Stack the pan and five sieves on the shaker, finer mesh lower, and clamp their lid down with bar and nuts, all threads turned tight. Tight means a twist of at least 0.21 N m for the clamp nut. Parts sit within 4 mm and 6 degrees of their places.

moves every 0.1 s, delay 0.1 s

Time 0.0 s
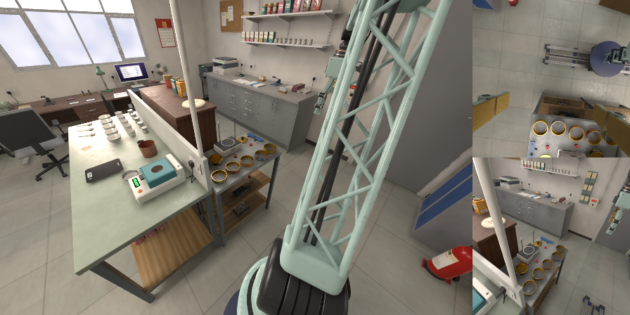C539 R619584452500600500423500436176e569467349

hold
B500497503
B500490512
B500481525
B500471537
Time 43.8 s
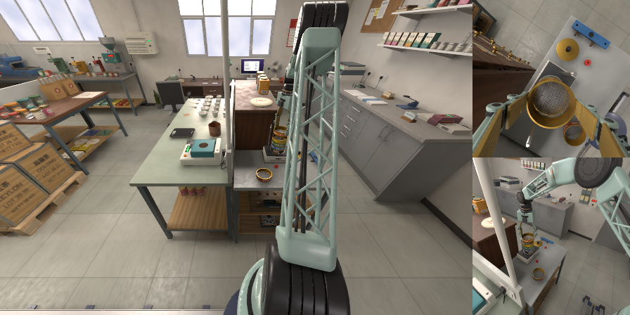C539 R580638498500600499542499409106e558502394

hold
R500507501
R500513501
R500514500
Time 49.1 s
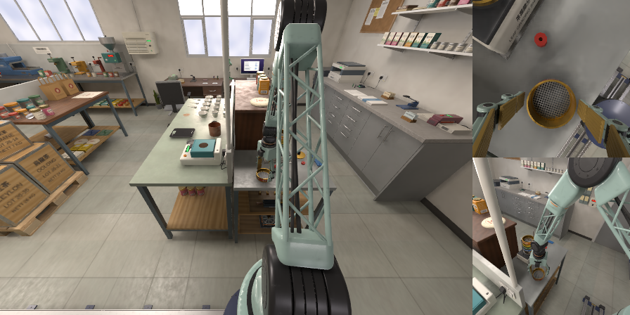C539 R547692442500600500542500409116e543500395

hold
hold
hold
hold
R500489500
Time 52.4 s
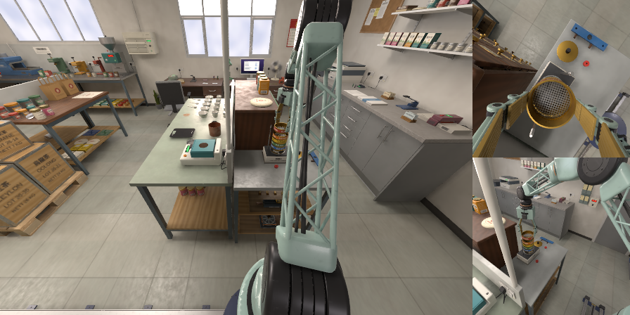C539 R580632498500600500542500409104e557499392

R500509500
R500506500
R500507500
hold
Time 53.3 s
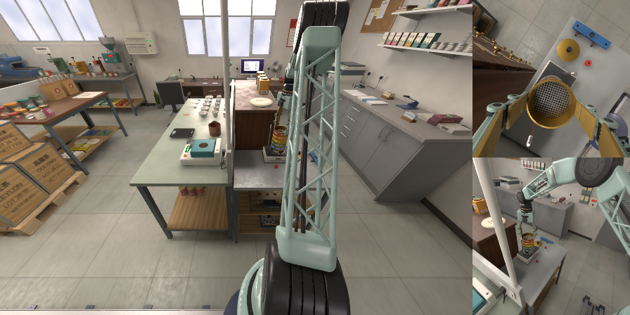C539 R580637498500600500542500409104e557501394

hold
hold
hold
R501495500
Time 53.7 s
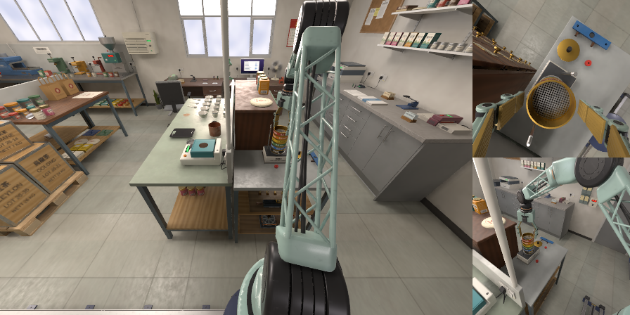C539 R580637498500600500542500409124e557501394

R503485500
R511480501500502500500
R521483503500506500500
R532494505500508500500
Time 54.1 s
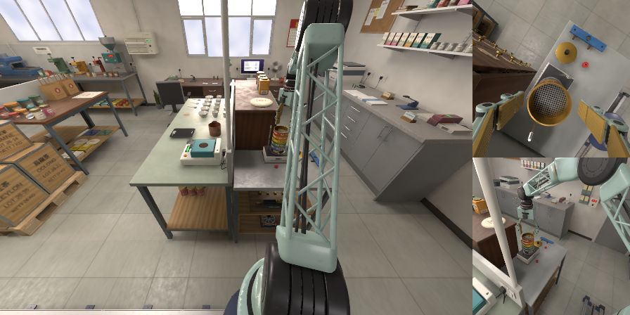C539 R583631498500600500540500408124e558500393

R542505506500510500500
R547515506500511500474
R547522506500512500500
R543527506501512500460
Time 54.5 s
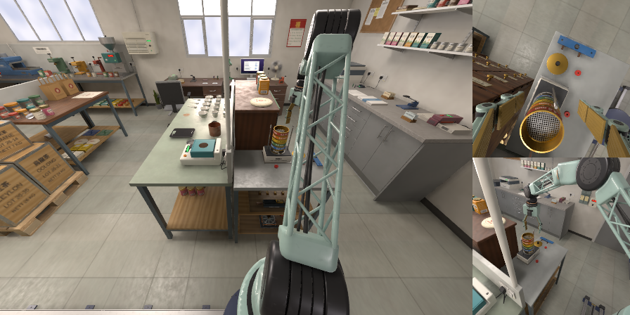C539 R604635501499600499523499403124e571509396

R540531506501511499460
R536536505501511499460
R531540505501512499460
R526544503501512498463
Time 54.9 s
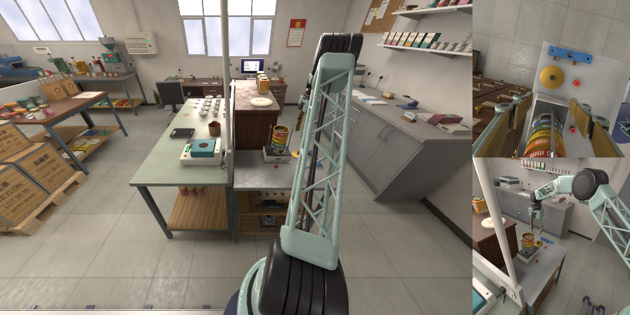C539 R618648503499600499508499400080e579518400

R520547503501511498500
R514549502501511499500
R509548502501511499500
R505541500501509499500
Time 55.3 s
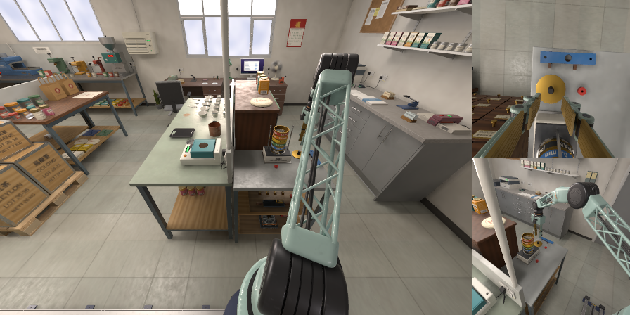C539 R627671504499600499488499401050e587535407

R502530500501505499500
R501517500501503499500
R500507500501501499500
hold
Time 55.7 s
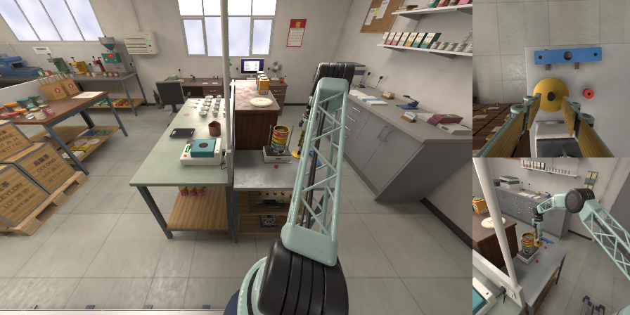C539 R627680504499600499482499402050e588539408

hold
hold
R500509500
R500517500
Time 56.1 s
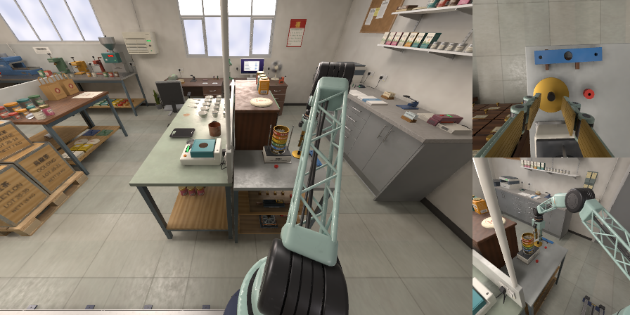C539 R627680504500600500483500402050e588538408

R500523500
R500522500
R500518500
R500514500
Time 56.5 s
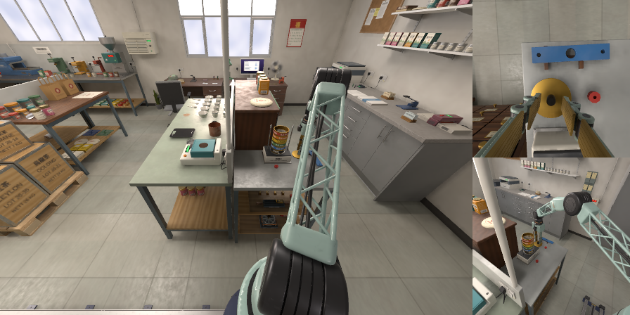C539 R627689504500600500483499402050e589544411

hold
R500501500
hold
R500500500500500500460
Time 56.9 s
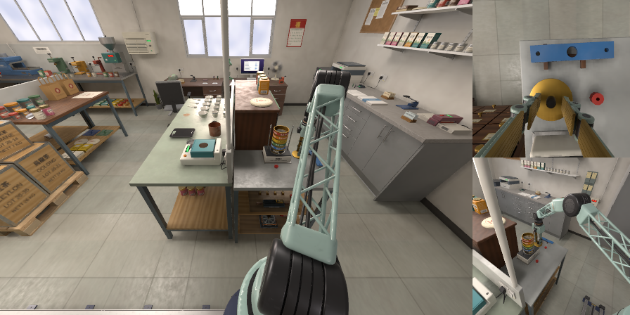C539 R627692504500600500483500402050e589546411

R501499500500500500460
R501499500500500500460
R500500500500500500460
R499500500500500500465
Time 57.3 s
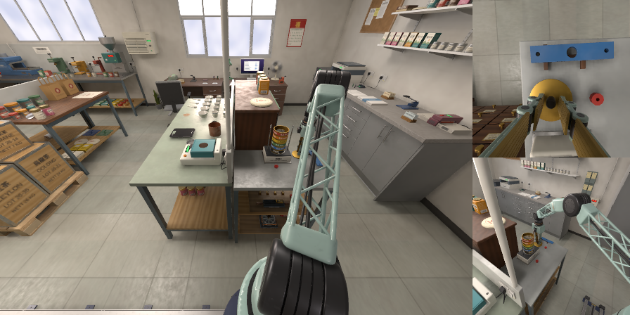C539 R627692504500600500483500402021e589546411

hold
hold
hold
R500489501
R500476501500501500500
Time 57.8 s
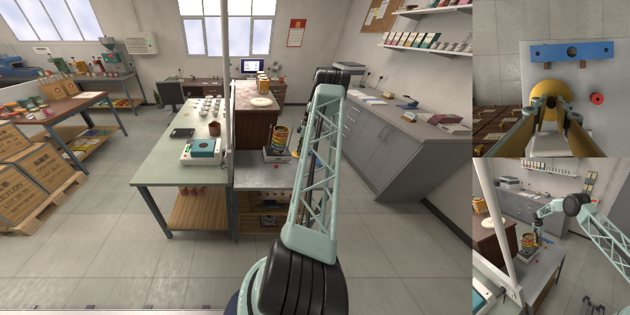C539 R627692504500600500483500402021e589545411

R500461499500504500500
R499454499500507500500
R498448500499509500500
R497448500499509500500
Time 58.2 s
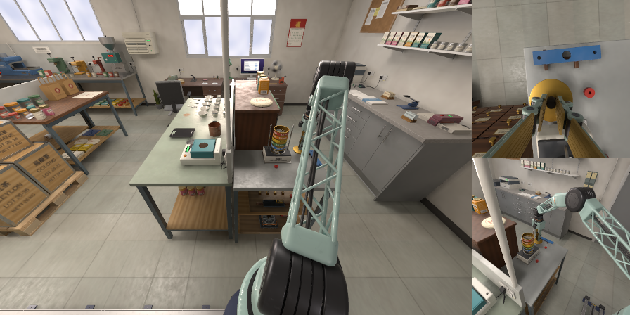C539 R627677504500600501477501403021e587536407

R497449499499508501500
R496448499499508501500
R495448500499509501500
R493449499499509500500
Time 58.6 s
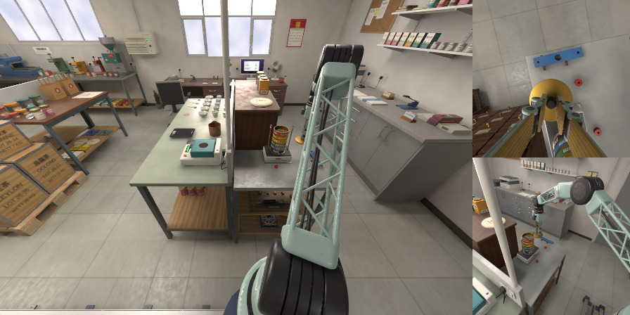C539 R626654504500600501464501407021e584524402

R491449499499509500500
R488449498499509500500
R484451498499508501500
R480452498499508501500
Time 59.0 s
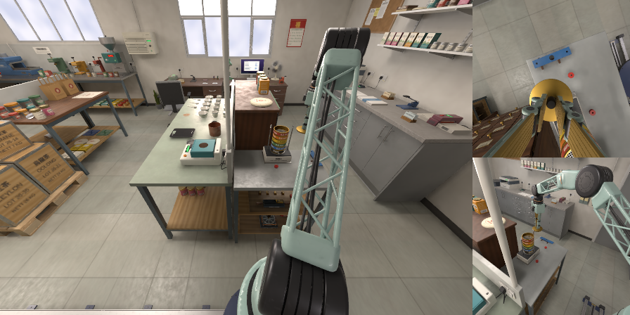C539 R622631503500600501451501413021e580514397

R474456497499509500500
R468463496499509500500
R459476495499508500500
R453489494499508501500
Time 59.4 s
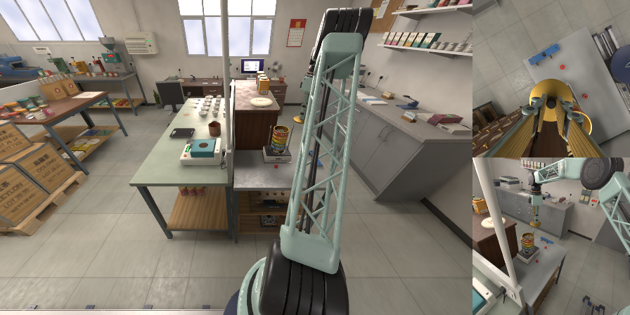C539 R611612502501600500440501420021e573504392

R450502494499508501500
R451509493499508501500
R458519495500508501500
R468527496500508501500
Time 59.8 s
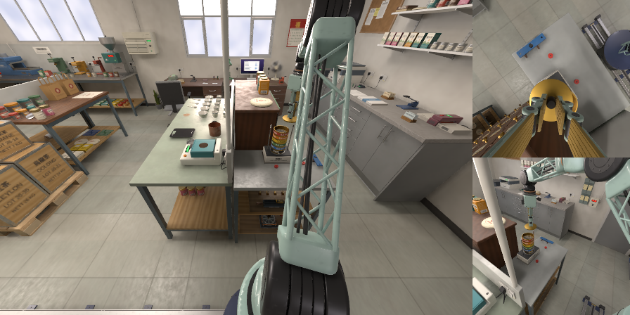C539 R587612499501600500429501429021e558495388

R482527498500506501500
R493522499500503502500
R499512499
hold
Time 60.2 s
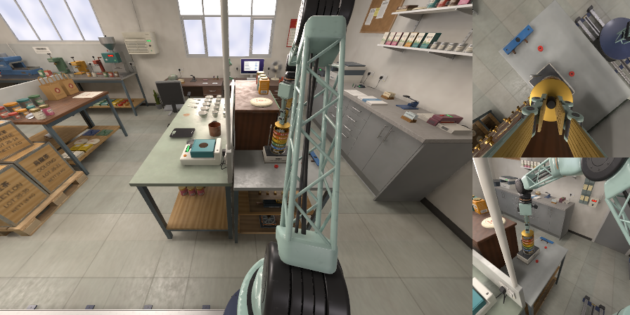C539 R580623498500600500424500435021e557496390

R499498500500500500500
hold
R500501500
R500506499
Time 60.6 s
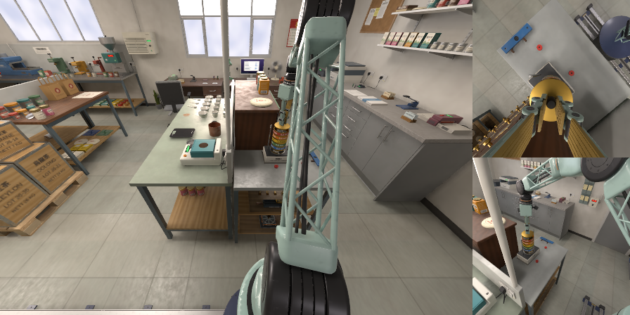C539 R580623498500600500424500435021e557497390

R500511499
R500511500
R500508500
R500506500
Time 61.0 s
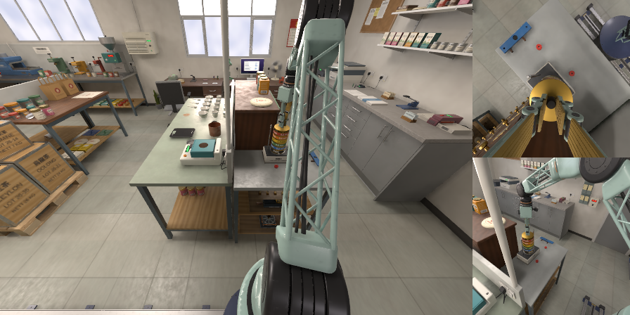C539 R580627498500600500424500435021e557498391

R500506500
hold
R500501500
R500500500
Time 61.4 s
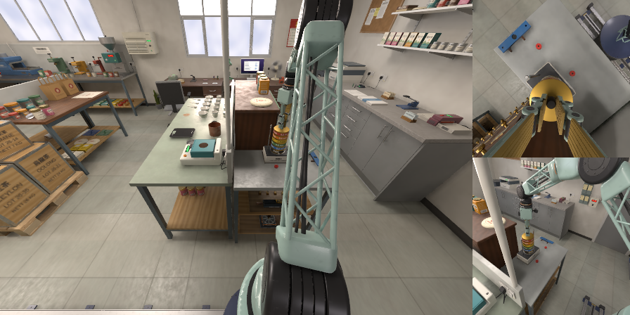C539 R580629498500600500424500435021e557498392

hold
R500500500500500500521
hold
hold
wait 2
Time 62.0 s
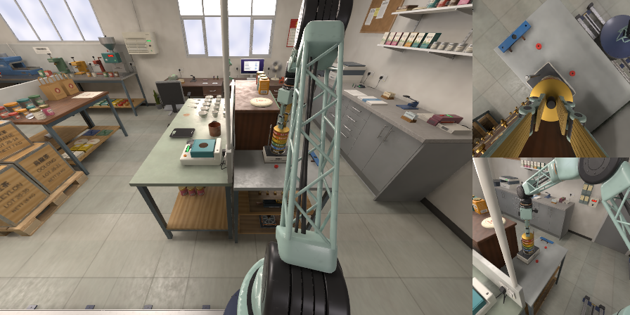C539 R580629498500600500424500435035e557498392

hold
R500498500
R501489500
R502478500500501500500
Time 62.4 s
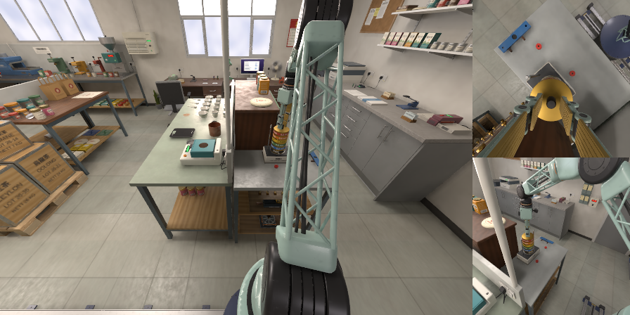C539 R580628498500600500424500435042e557498391

R508466499500504500500
R515462498500506500500
R526467498500507500500
R536478497499507500500
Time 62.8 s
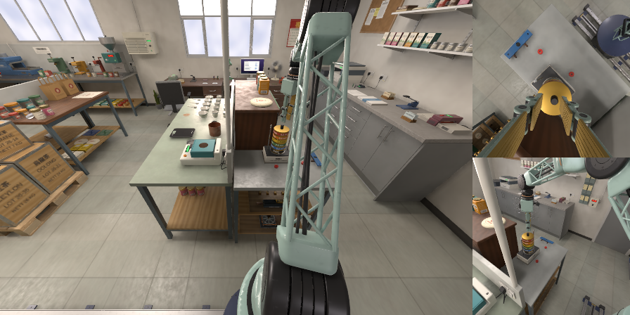C539 R587612497500600501419501441042e560494387

R545493497499507500500
R549505496500508500504
R550515496500508500500
R549520496500508500510
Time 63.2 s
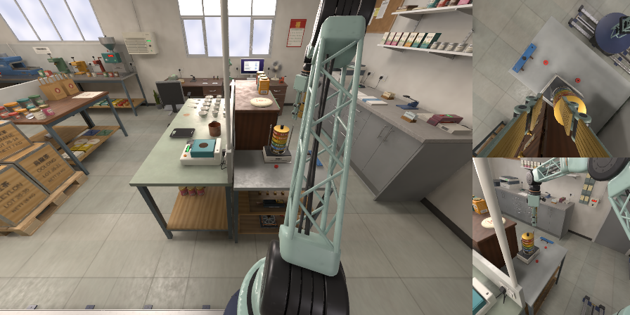C539 R604612496500600500414500450042e567496387

R547523496500508499500
R545525495500508499505
R543529497500508499500
R542532497500508499505
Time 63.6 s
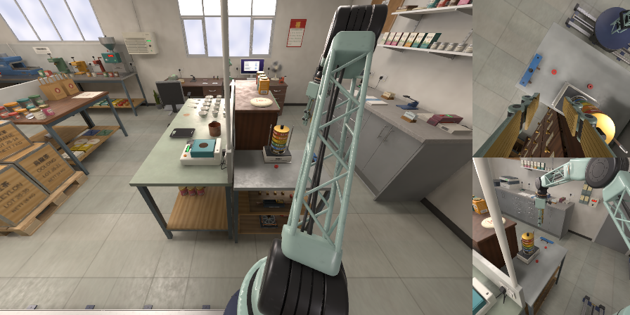C539 R627624494499600499407498462057e583507390

R538534497501508498500
R536537497501508498500
R532541497501508499500
R529544498501508499500
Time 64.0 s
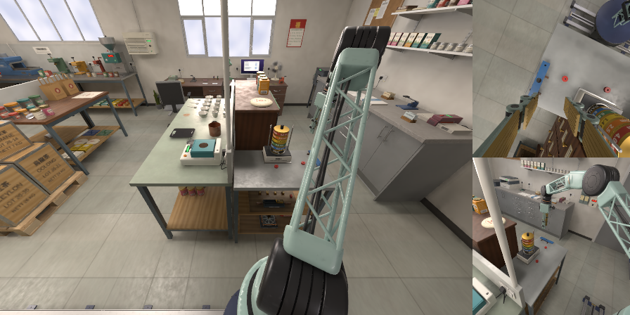C539 R643640492499600499403498474062e593517393

R524545498501508498500
R521546499501508498503
R517549499501508499503
R512549499501508499500
